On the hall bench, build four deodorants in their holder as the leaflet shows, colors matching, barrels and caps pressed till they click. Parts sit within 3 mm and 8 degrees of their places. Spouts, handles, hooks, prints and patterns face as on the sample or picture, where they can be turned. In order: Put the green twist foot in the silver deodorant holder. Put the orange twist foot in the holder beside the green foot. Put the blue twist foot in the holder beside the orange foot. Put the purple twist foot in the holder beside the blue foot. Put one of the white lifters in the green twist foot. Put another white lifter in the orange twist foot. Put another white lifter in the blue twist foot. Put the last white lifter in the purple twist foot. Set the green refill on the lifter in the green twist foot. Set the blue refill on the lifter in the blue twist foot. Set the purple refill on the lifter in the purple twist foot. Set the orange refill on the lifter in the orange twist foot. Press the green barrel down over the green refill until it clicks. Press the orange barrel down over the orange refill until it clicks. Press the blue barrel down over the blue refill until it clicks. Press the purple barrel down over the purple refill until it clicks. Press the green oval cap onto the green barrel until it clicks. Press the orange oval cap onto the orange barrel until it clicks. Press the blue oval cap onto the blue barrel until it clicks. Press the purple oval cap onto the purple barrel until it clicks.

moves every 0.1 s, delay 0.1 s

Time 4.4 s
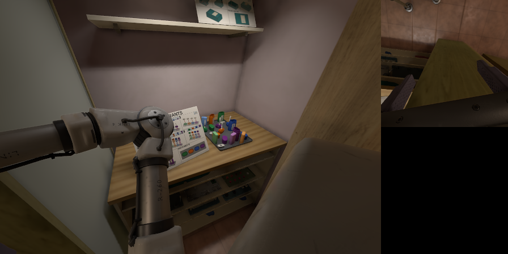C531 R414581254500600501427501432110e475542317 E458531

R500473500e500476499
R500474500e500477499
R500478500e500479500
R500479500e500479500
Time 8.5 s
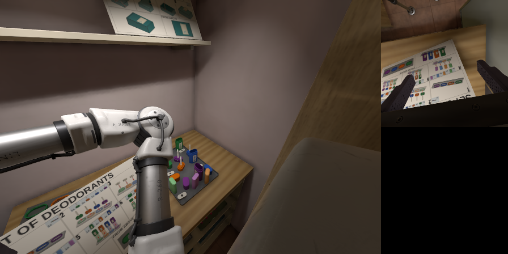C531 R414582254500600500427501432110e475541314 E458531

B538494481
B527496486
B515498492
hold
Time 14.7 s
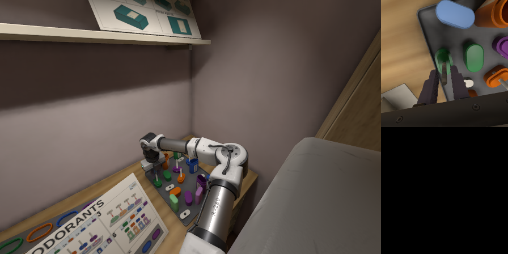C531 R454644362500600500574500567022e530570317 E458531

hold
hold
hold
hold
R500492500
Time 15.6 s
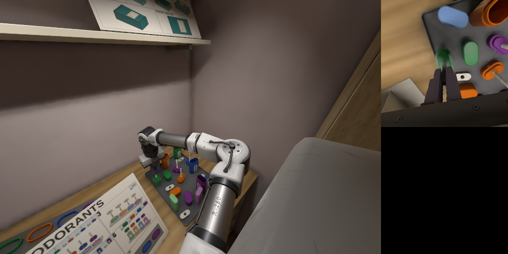C531 R453633361500600500576500565007e530566316 E458531

R468464493500511500500
R454482489499514500500
R442493484500517500500
R437499478500520500500
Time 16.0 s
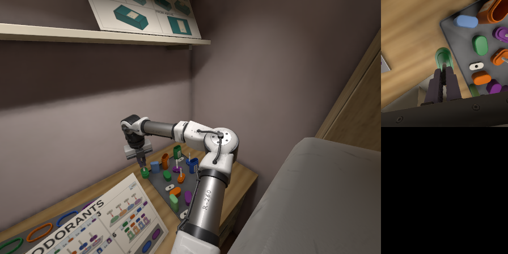C531 R438620358500600500587500550007e521557318 E458531

R437500472500523500500
R439500469500525500500
R440500466500525500500
R440500465500526501500
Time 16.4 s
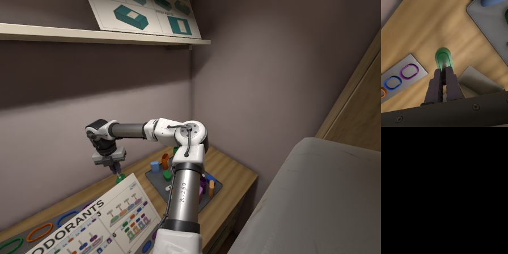C531 R412620346501600500598499519007e501554323 E458531

R441500464500527501500
R442500463500527500500
R443499462500527500500
R443499462500526501500
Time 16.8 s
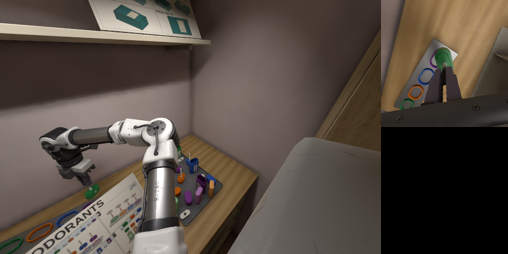C531 R387621331501600500598499481007e479552323 E458531

R443500462500526501500
R443500461500525500500
R444500461500524500500
R444500460500522501500
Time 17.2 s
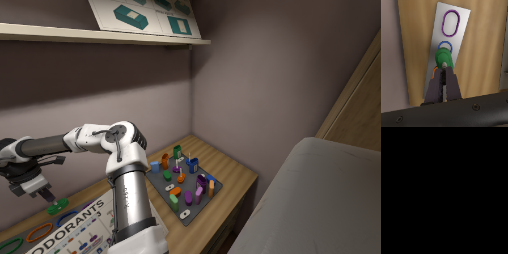C531 R364620315501600500585499447007e455551317 E458531

R444500460500521501500
R446501461500519501500
R449504463500516500500
R459513471500512500500
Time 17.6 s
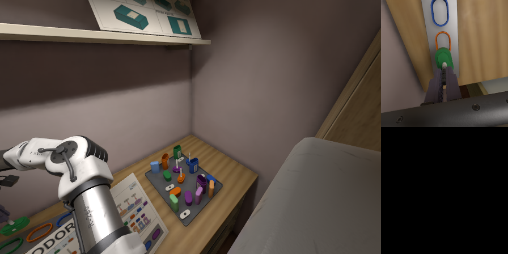C531 R341621299500600500565500424007e433555304 E458531

R475526482500507501500
R490535493500503501500
R497535499
R499526500
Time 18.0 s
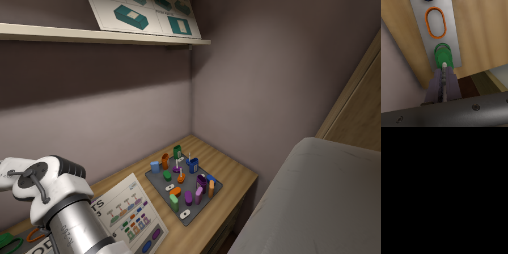C531 R331632292500600500558499419007e421562295 E458531

R500513500
hold
hold
hold
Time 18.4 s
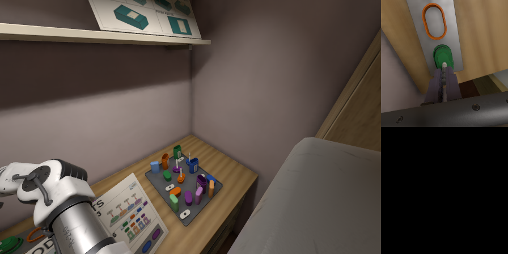C531 R331637292500600500558500419007e420566296 E458531

hold
R498501500500501500500
R496503501501502500500
R497504501
R499505500
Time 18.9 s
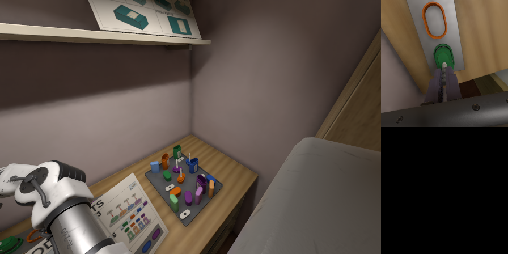C531 R330638292500600500557500418007e419566295 E458531

R500507500
R500509500
R500509500
R500508500
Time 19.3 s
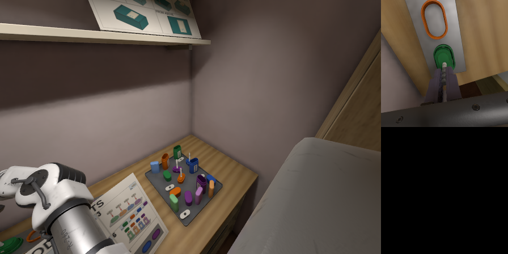C531 R330641292500600500557500418007e419568295 E458531

R500505500
hold
R500502500
hold
R500502500500500500515
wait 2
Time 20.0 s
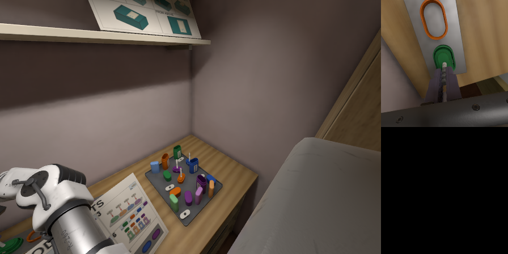C531 R330642292500600500557500418007e419569295 E458531

hold
hold
hold
R500498500
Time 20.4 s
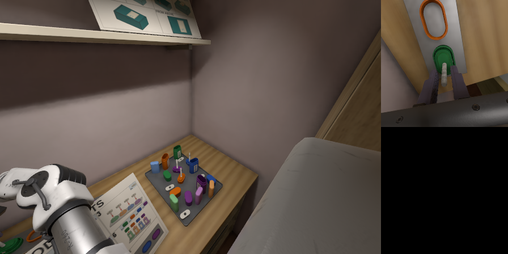C531 R330643292500600500557500418022e419569295 E458531

R500487500
R501476501
R509471506500499500500
R519475513499498500500
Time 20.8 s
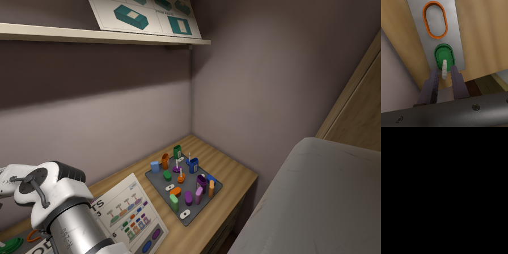C531 R330636293500600501557500418022e419566295 E458531

R533484525499497500500
R545494534500496500500
R552498539500495500500
R554499539500494499500e551491532
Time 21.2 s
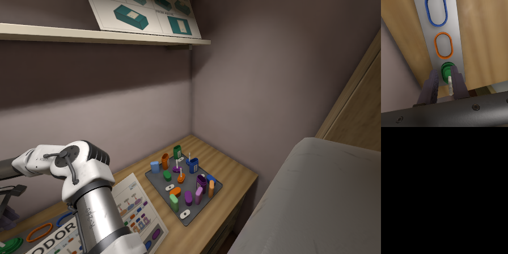C531 R346631303500600500561501421022e432559305 E458531

R554500538500493499500
R554501538500492499500
R555500537500492500500
R555500537500492500500
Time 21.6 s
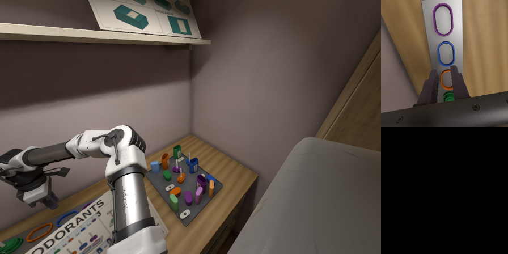C531 R368630319500600500569500428022e454555317 E458531

R555500536500492499500
R555500536500492499500
R556501535499491499500e554509510
R557500534500491500500e556514508
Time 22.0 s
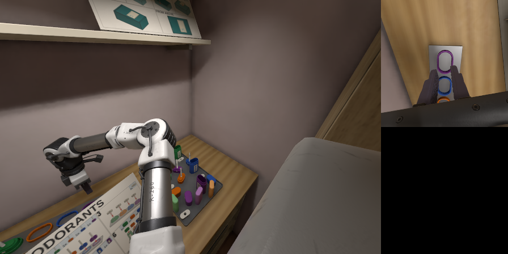C531 R391630334500600500577500436022e476552322 E458531

R558500533500491500500e553510503
R558500533500491499500
R558500531500491499500
R559501530500491499500
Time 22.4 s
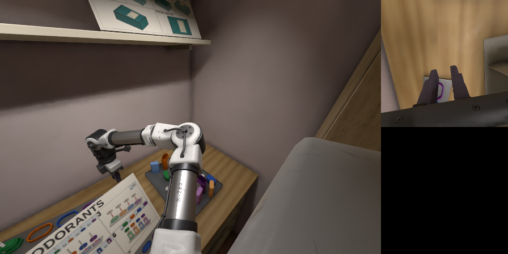C531 R415630348500600500585500447022e498556324 E458531

R560500529500492500500
R560500527500492500500
R561500525500492500500
R562501522500493499500
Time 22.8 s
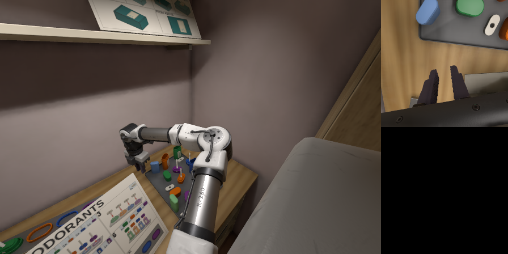C531 R440630360500600500591500458022e517557320 E458531

R564501519500493499500
R564501515500494499500
R564502511500495500500
R562503507500495500500
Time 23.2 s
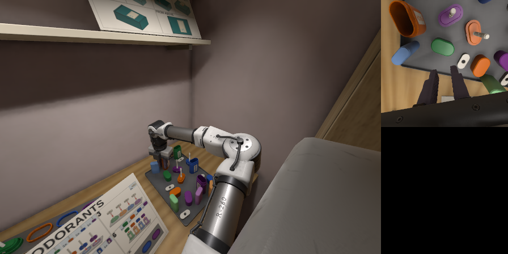C531 R467631367500600500594500467022e534558312 E458531

R551503504
R536503502500498499500e519505486
R518502501
hold
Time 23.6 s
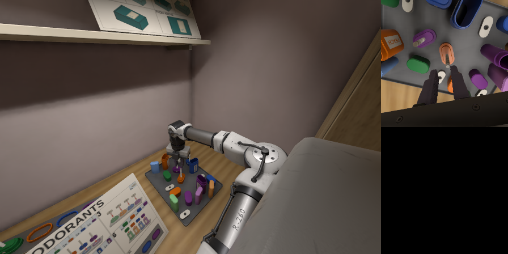C531 R486632368500600500596500471022e545560304 E458531

hold
hold
R501508500
R501517499
R501524499
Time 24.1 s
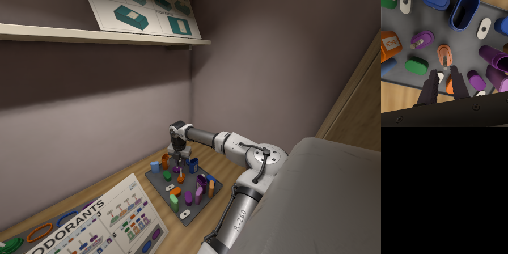C531 R486633368500600500596500471022e546560303 E458531

R500525499
R500521500
R500515500
R500508500
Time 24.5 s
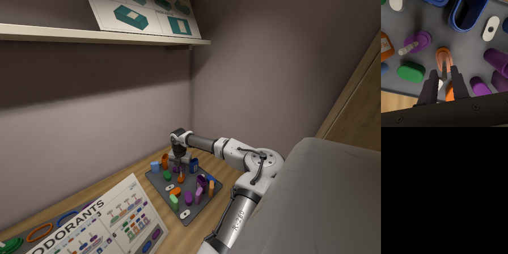C531 R486643368500600500596500471022e547565304 E458531

R500503500
hold
hold
R500500500500501500485
hold
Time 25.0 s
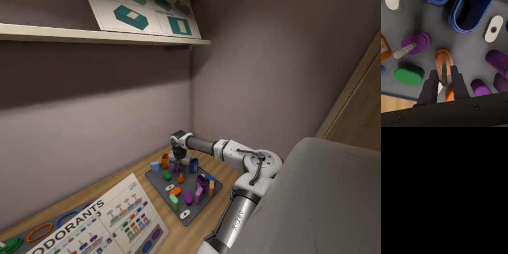C531 R486645368500600500596500471022e547566305 E458531

hold
hold
hold
hold
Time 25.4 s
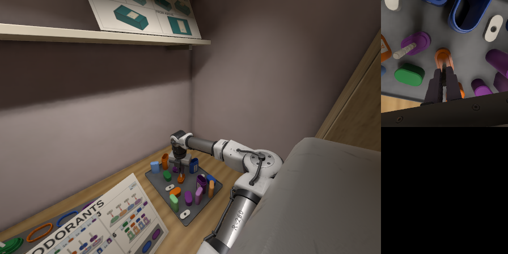C531 R486645368500600500595500470007e547566305 E458531

R500492500
R500479500
R500461500
R500446500
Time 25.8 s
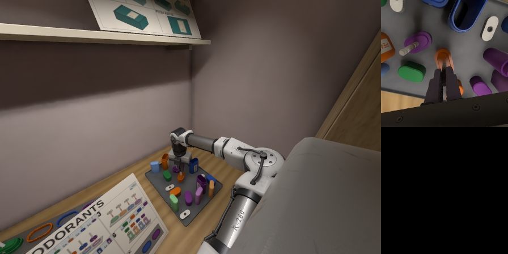C531 R486639368500600500595500470007e547564304 E458531

R495442499
R487451498500501501500
R471467496500502501500e488495508
R452482493500504500500e480506519
